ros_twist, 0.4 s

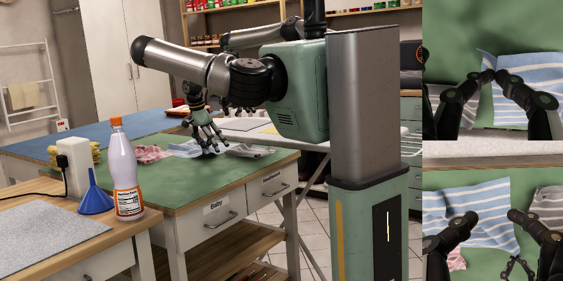R 682 -112 996, -4 13 -99, -95 -30 0, 34, tips 0 -26 145, 23 99 133, 0 25 147, -23 102 129. L 557 107 923, 4 -14 -99, 96 29 0, 0, tips 0 12 146, 23 -78 145, 0 -4 148, -23 -87 141. Base. Camera -897 942 1347, 84 -50 -24, -53 -84 -10

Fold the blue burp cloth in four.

right_twist: {linear: {x: -0.028, y: 0.031, z: -0.060}, angular: {x: -0.07, y: -0.04, z: 0.19}}
right_gripper: {position: 0.029}
right_thumb: {thumb_x: 0.000, thumb_y: 0.006, thumb_z: -0.001}
right_index: {index_x: 0.000, index_y: 0.000, index_z: 0.000}
right_middle: {middle_x: 0.000, middle_y: -0.010, middle_z: -0.002}
right_ring: {ring_x: 0.000, ring_y: 0.000, ring_z: 0.003}
left_twist: {linear: {x: 0.000, y: 0.000, z: 0.000}, angular: {x: 0.00, y: 0.00, z: 0.00}}
left_gripper: {position: 0.000}
left_thumb: {thumb_x: 0.000, thumb_y: 0.000, thumb_z: 0.000}
left_index: {index_x: 0.000, index_y: 0.000, index_z: 0.000}
left_middle: {middle_x: 0.000, middle_y: 0.000, middle_z: 0.000}
left_ring: {ring_x: 0.000, ring_y: 0.000, ring_z: 0.000}
cmd_vel: {linear: {x: 0.000, y: 0.000}, angular: {z: 0.000}}
